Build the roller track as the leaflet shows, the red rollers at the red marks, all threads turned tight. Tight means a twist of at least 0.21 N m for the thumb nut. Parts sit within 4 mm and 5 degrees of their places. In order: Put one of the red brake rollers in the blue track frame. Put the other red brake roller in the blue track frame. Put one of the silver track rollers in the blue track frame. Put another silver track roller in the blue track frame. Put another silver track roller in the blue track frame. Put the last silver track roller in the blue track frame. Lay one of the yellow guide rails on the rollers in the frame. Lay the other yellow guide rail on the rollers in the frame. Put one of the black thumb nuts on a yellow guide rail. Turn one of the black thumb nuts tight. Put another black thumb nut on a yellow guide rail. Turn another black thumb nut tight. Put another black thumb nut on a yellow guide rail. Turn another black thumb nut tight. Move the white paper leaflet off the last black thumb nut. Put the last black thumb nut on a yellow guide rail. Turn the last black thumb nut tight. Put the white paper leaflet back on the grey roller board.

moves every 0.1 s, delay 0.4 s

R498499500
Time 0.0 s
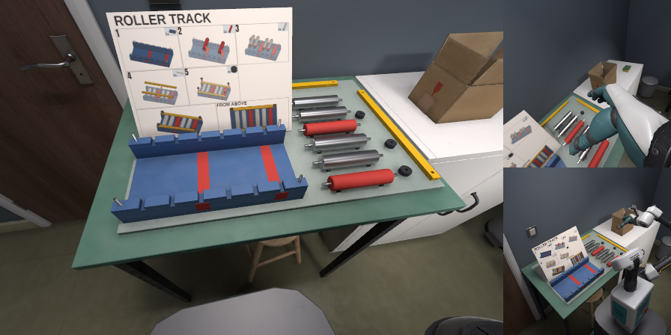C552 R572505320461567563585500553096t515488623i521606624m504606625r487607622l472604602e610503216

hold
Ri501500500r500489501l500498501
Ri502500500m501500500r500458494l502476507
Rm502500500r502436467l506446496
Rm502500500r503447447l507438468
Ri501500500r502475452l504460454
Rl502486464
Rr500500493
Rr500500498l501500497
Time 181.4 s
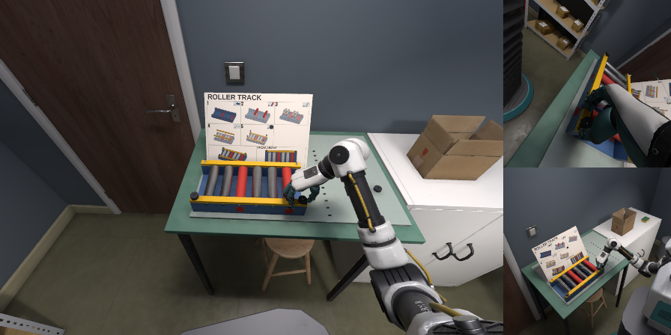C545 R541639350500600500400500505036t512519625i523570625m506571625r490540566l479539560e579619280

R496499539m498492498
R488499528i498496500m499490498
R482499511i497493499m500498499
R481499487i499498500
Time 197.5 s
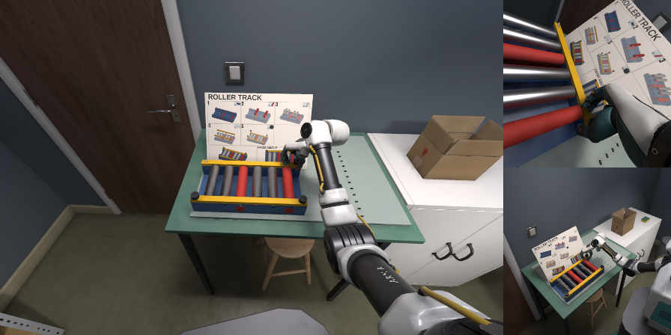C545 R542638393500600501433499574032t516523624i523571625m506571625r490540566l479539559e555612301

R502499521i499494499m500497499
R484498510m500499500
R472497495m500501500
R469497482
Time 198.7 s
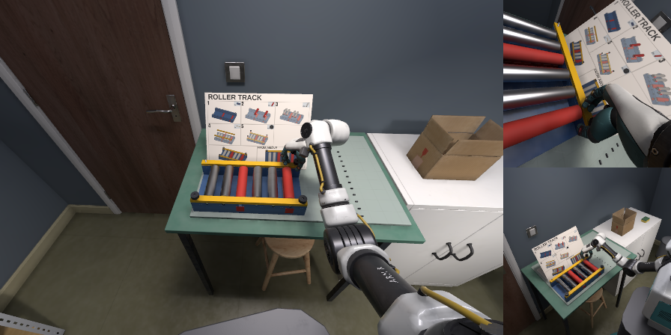C545 R541638394500600501433499574033t516523624i524571625m506571625r490540566l479539559e555612301

R502499521i499494500m500497499
R484498509
R472497495i500499500m500501500
R469497482
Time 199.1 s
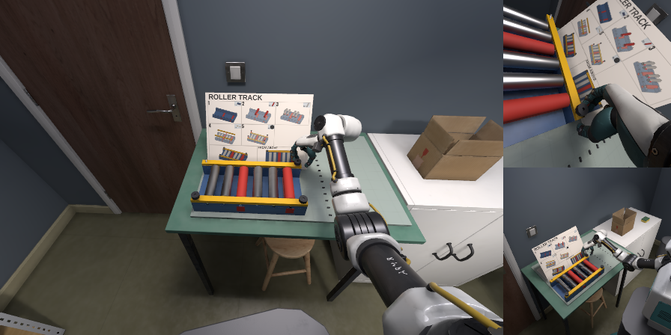C545 R552638400499600500433499574035t515523624i524575625m506572626r490540566l479539559e561606305

R473498473
R482498470
R497498475t506507499
R515498488t502502500
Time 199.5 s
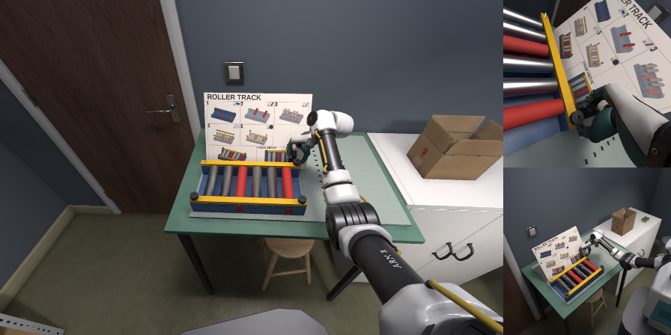C545 R546639403500600501433500574034t511521624i524570625m506570625r490540566l479539559e555603309

R527499503t500501500
R529499516t499499500
R527499525
R517499526m499492499
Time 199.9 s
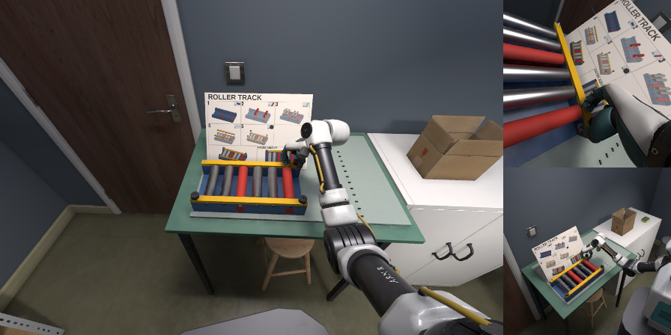C545 R542638393500600501433499574032t516523624i524570625m506571625r490540566l479539559e556612301

R503499522
R484498510m500499500
R472497495
R469497481m500501500
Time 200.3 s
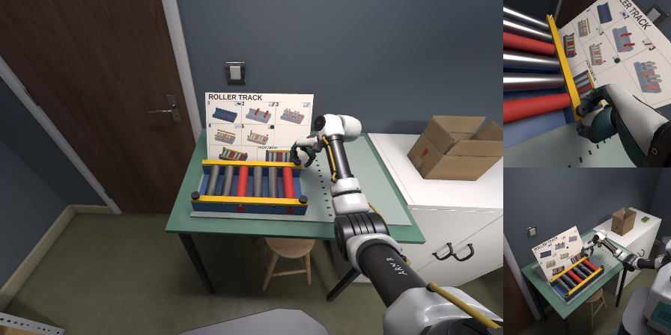C545 R552639400499600500433499574035t515523624i525575626m507572625r490540566l479539559e561607305

R473498472
R482498471t506505500
R498498476t506507500
R515498488t501502500
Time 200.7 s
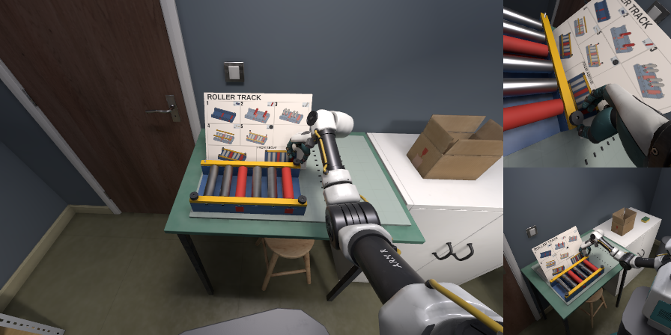C545 R546639403500600501433500574035t511521624i524571625m506570625r490540566l479539559e555603309

R527499502
R530499516
R528499525
R517500526m498492499
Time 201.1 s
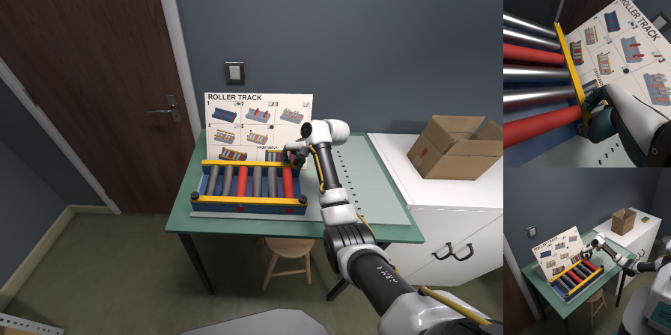C545 R542638393500600501433499574033t516523624i524571625m506571625r490540566l479539559e555612301

R502499521
R484497510m500499500
R472497495
R469498482
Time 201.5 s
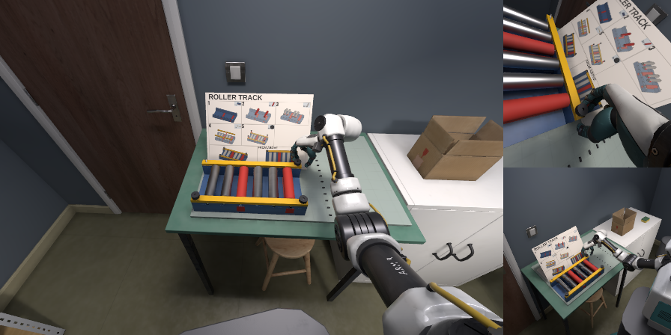C545 R552639400499600500433499574035t515523624i525575626m507572625r490540566l479539559e561607305

R473498472m500501500
R479498473t507504500
R489498485t506507500
Rt501502500
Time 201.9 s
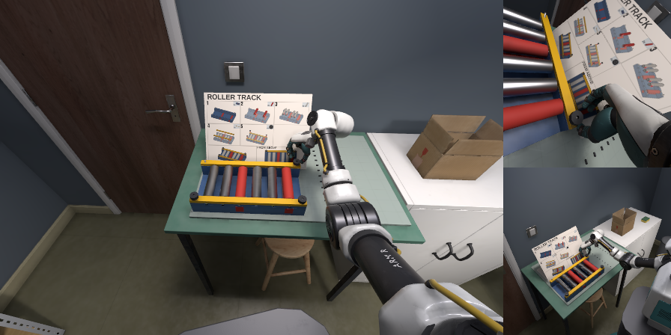C545 R547639403499600500433499574032t515523624i524571625m506570625r490540566l479539559e555603309

hold
Rt499499500
hold
hold
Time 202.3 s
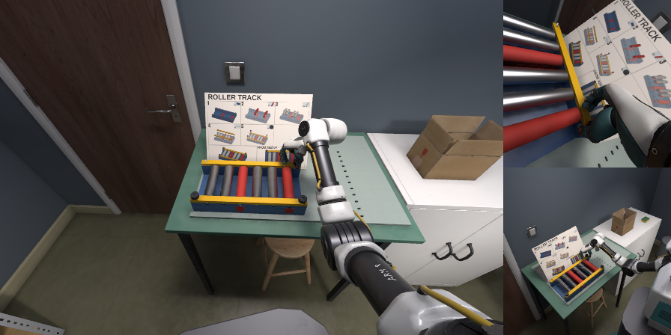C545 R539638396500600501433499574033t516523624i524571625m506571625r490540566l479539559e554611303

hold
R499498498
hold
hold
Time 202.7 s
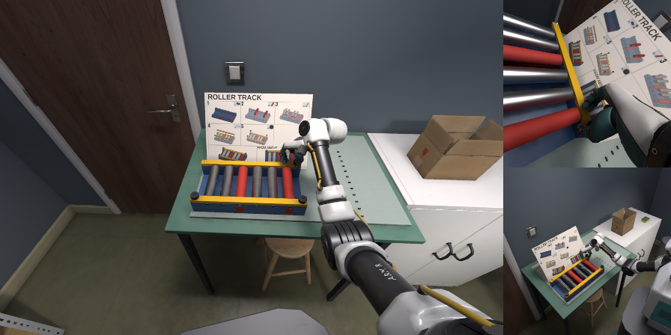C545 R540639395500600501433499574033t515523624i524571625m506571625r490540566l479539559e554611302

R505498492
R512498488
R522498495
R529498508
R528498521
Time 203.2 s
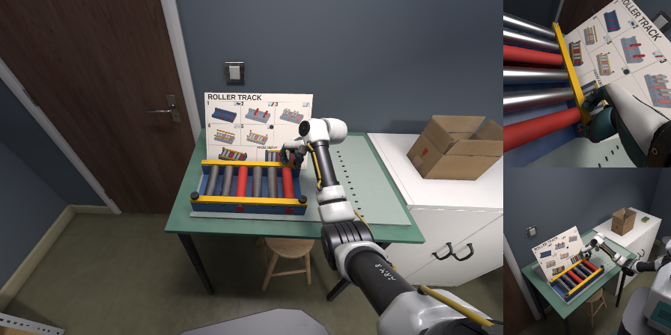C545 R540638395500600501433499574033t515523624i524571625m506571625r490540566l479539559e554611302

R524499527m499492498
R511499525m499491498
R494499517i498494499m500498499
R476497503i500499500m500500501
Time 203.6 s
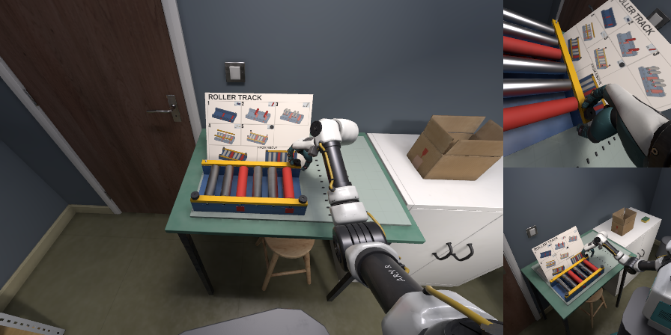C545 R548638396499600501432499574038t515523624i524572625m507579627r490540566l479539559e560611302

R469497489m500501501
R470497476
R477498470
R490499473t507507500
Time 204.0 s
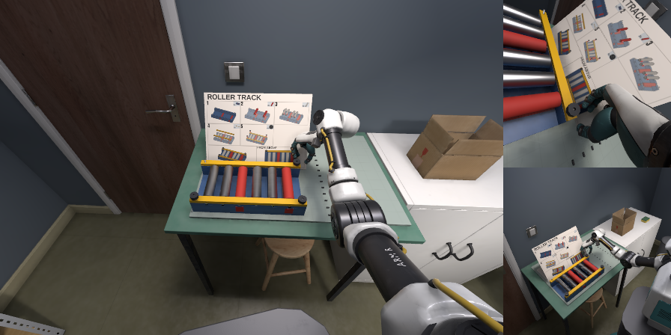C545 R550639404499600500433500574032t515523624i523570625m506569625r490540566l479539559e558601309

R506499481t502503500
R522499495
R530499509
R528498521
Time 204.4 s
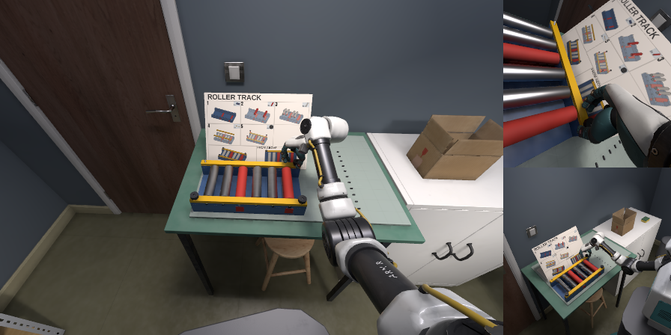C545 R540638396500600501433499574034t514521624i524571625m506570626r490540566l479539559e554610304

R524499527m499493498
R511499525m499493498
R494499516i498494499m500499499
R476497502i499499500
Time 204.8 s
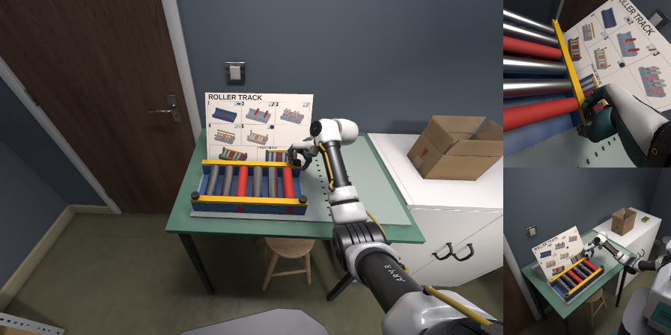C545 R547638395499600501432499574036t516523624i524571625m508578627r490540566l479539559e560611302

R468497488m500501500
R470497476
R477498470
R489498473t507506500
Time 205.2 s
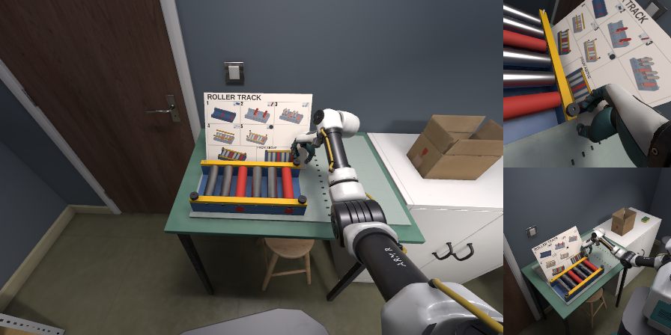C545 R550639404499600500433500574032t515523624i524570625m506570625r490540566l479539559e558601310

R506499481
R522499495t500501500
R530499509
R528498522
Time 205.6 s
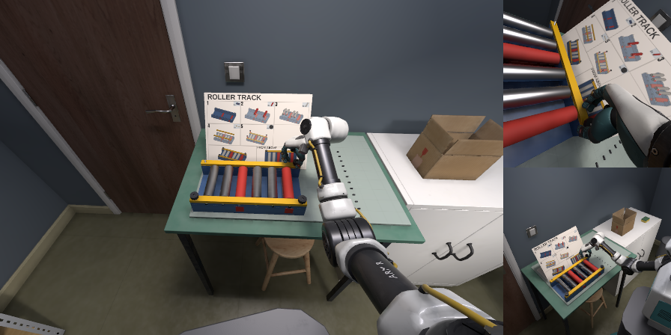C545 R540638396500600501433499574034t514522625i523571625m506571625r490540566l479539559e554610304

R525499528m498493499
R513498527m499492499
R496499518i499495499m500498500
R477497502
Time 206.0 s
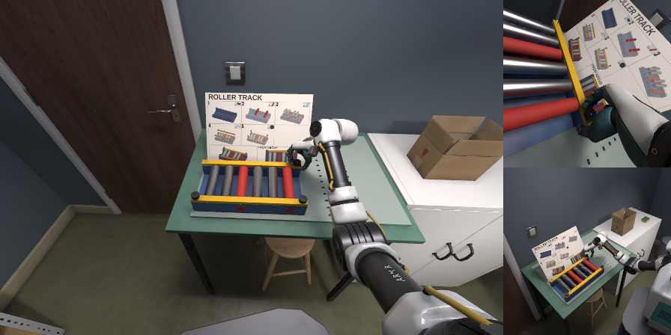C545 R548638396499600501432499573037t515523625i523571625m508579627r490540566l479539559e560611302

R468496488m500501500
R469497475
R476498470
R488499472t511505500
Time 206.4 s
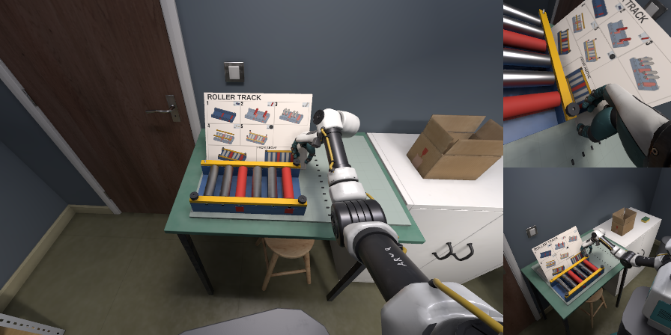C545 R550639404499600500433500574032t515523625i523571625m506570625r490540566l479539559e558601310

R506498481
R522499496t501501500
R530500509
R528499521t499499500
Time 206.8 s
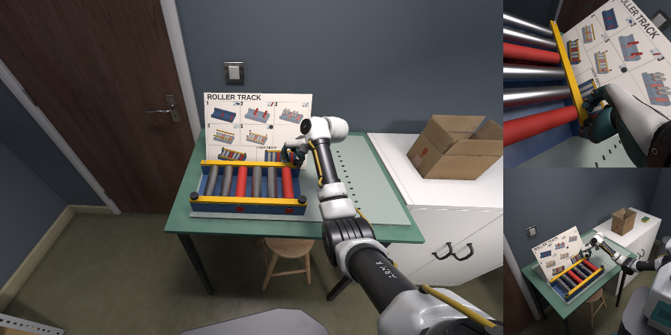C545 R540638395500600501433499574034t513522625i524570625m506571625r490540566l479539559e554610304

R526498528m498494499
R513498527m498491498
R496498518m500498499
R477498502
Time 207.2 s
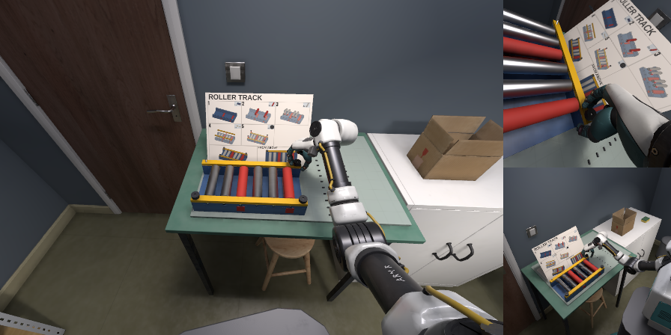C545 R548639396499600501432499573036t516523624i524570625m508579627r490540566l479539559e560611302

R468497488m500501500
R469497476
R477497471
R489499472t510506500
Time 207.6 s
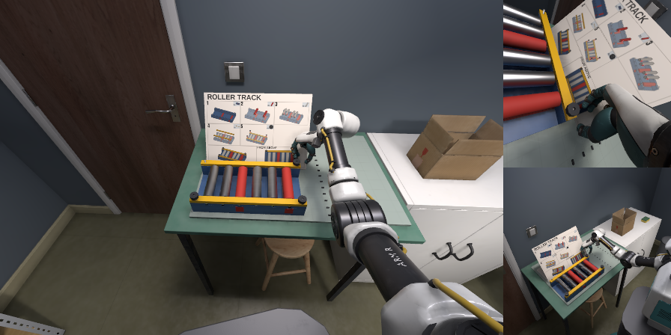C545 R551639404499600500433500574033t515523624i524571625m506570625r490540566l479539559e558601310

R506499480t504504500
R522499495t501501500
R530499509
R528498522
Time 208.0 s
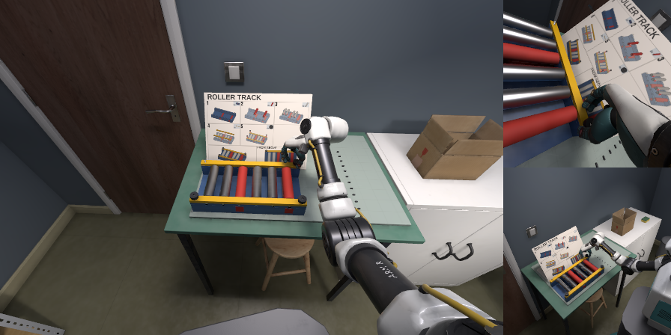C545 R540638396500600501433499574035t514521624i524570625m506571625r490540566l479539559e554610304

R525498529
R513498527m499491499
R496498518m500498500
R477498502
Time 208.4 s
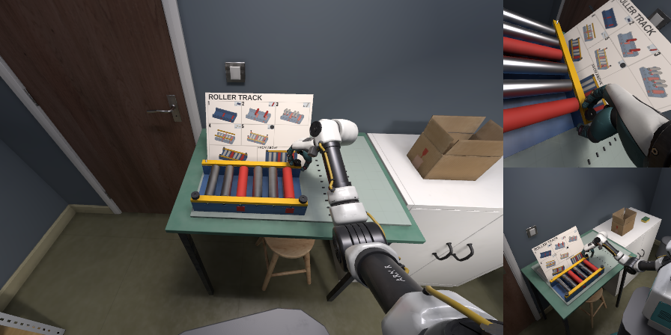C545 R548639396499600501432499573037t516523624i524571625m508579626r490540566l479539559e560611302

R468497488m500501500
R469498475
R478498472
R496500485t510506500
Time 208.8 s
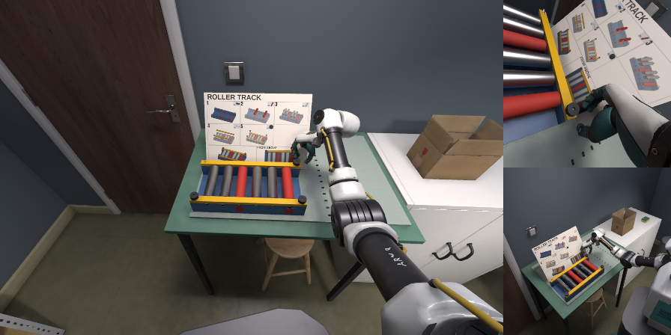C545 R551639404499600500433500574032t516523624i524571625m506570625r490540566l479539559e558601310

R518500502
R520499508t500501500
hold
R501499500
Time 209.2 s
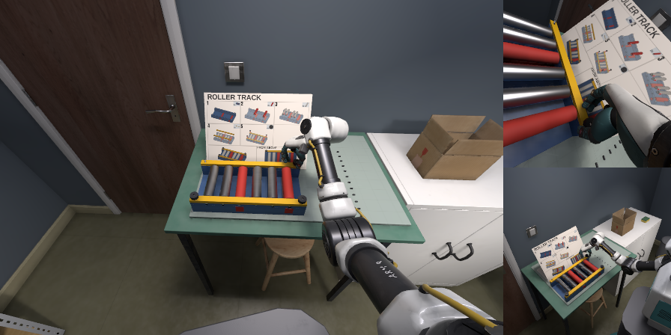C545 R541639396500600501433499574034t514521624i524570625m506571625r490540566l479539559e554610304

hold
hold
Rt500511500i500489500m500488500
Rt500512500
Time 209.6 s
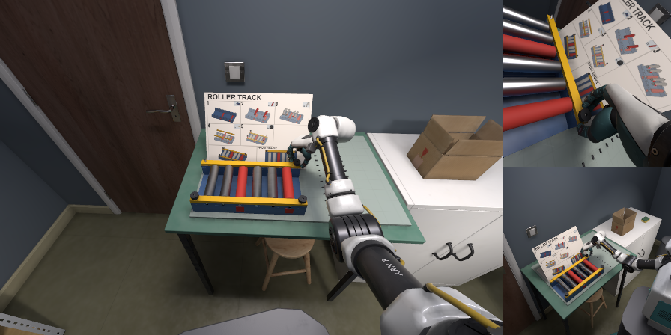C545 R547639398500600500433499574033t515523624i524570625m506571625r490540566l479539559e557608305

Rt500512500i500488500m500488500
R500498498t501504498i499499499m500499498
Rt502516494i498494497m500494495r500501498l500501498
Rt503527488i497489494m499489492r500500497l501500497
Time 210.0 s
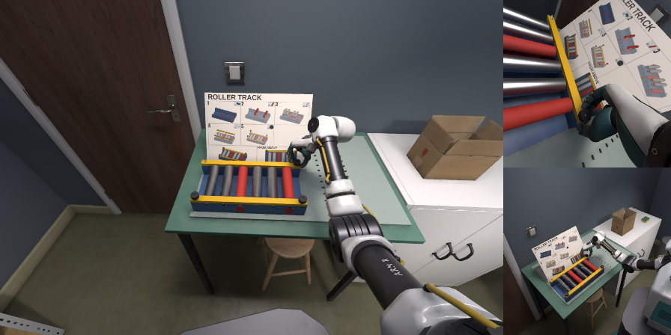C545 R547639399500600501433499574024t515527624i524566626m506566626r490540566l479539559e558608305

R499498498500507500500t503528488i497486494m499486493
R499497499500519500500t503528489i497483495m499484494r500500497l501500498
R499497499500529500500r500500497l500500498
R500497499500533499500i498484495l500500498
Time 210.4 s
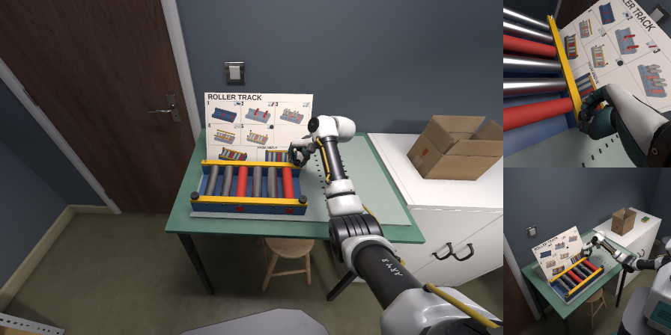C545 R547639398500600500433500574020t515530624i524565625m506565625r490540565l479539558e558608305

R500498499500534499500t509528489r500500497l500500498
R501498499500533499500
R501497499500533499500t513528489i497487495m499483492r500501497l500501498
R501497499500534499500
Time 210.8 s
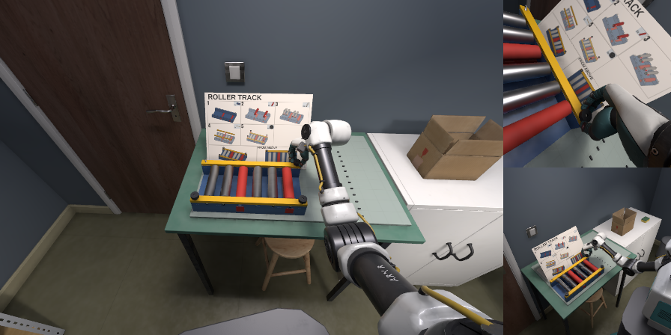C545 R546639398499600500451500587019t511531623i524564625m506565625r490540562l479539556e555612302

R500497498500534499500
R499497498500533499500t515528489i496486495m500485494r500501498l500501499
R499497498500534499500
R500497498500534499500t517529489l500501499
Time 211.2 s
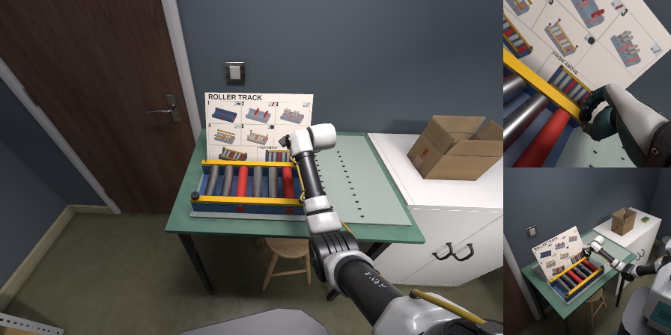C545 R547639398500600500501500600017t508532623i525563625m506564625r490540559l479540553e547615298

R501498498500527499500t517529488m498483492r499501499l500501499
R501498498500514499500
Rt519529488r499502499
R502497497500502500500
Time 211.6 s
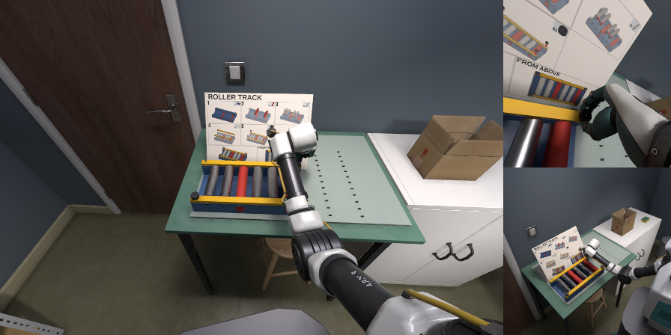C545 R546639398500600500546500589017t508532623i525562625m507565626r490541557l478541552e538615299

hold
hold
Rt513523492i497489497m500487495
Rt505508498i499496499m500495498
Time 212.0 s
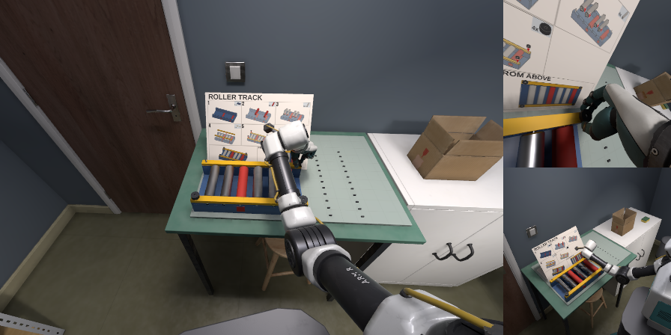C545 R546639398501600501560499580017t508532623i525562625m505565625r490543556l478542551e534612300

Rt500499500i500501500m500501500
Rt500497500i500503500m500503500
R501498498t501495500i500505500m500505500
Rt504487500i499512499m500511499r500498504l501498503
Rt504489501i498513500m501507500l500499503
Rt504493501i498507500r500498507l501498506
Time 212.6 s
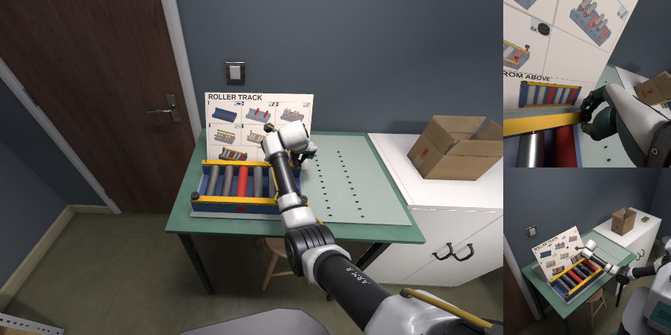C545 R547639398500600501561499579020t508530623i526564625m505566626r489543556l478542551e534612300

Ri499501500m501500500r500500504l500499503
Rt502501500i500498500r500500503l500500502
R499496498r500500502l500500502
R500487498r500500502
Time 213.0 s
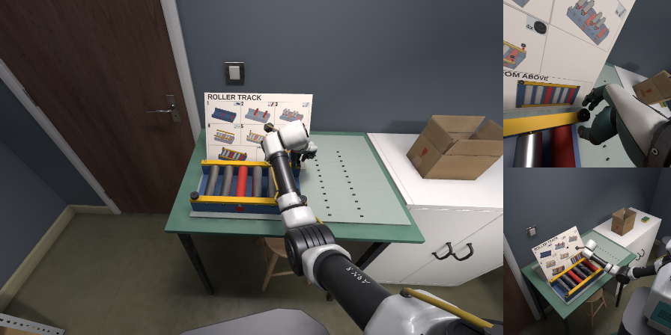C545 R547639398500600501561499579042t512519624i525576625m505575625r490541559l478541554e534612301

R501476499499499499500r500500502
R507466502496498496500r500500502l501500501
R514462503493496491500l501500501
R522462505490494488500r500499501
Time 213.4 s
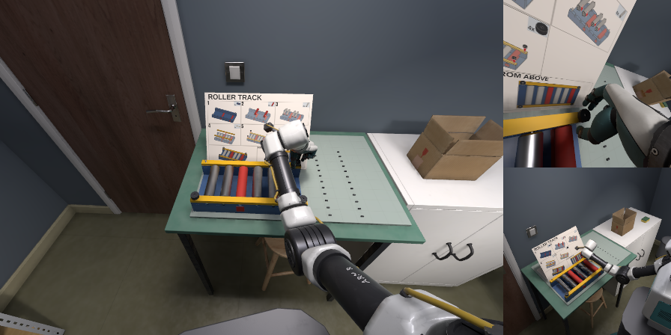C545 R547638398500600500561499579041t514519624i524575625m506575625r490541563l478540557e534612301

R527465505488493486500
R531465505488493486500
R534463505488492486500
R535460505488492488500
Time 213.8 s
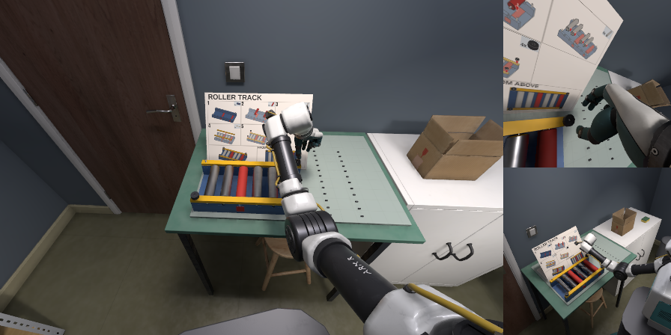C545 R551625399509599494558500581041t515519624i524575625m506575625r490541565l479540559e534607306

R537458505488492488500
R537456504490492490500
R537455504491491491500
R537456503492491492500
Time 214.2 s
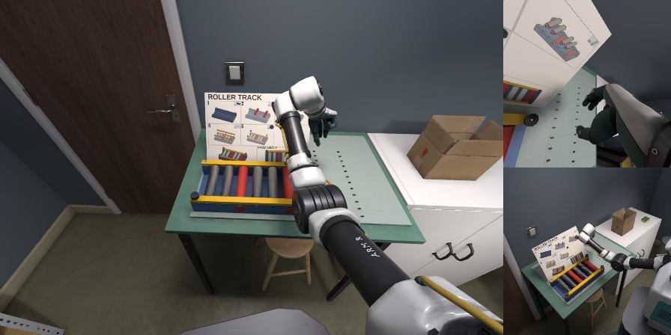C545 R565611401529593479549505587041t515519624i524575625m506575625r490540566l479540559e537595315

R537457503492492492500
R532463501493493493500
R525469499494494495500
R513482498497496497500
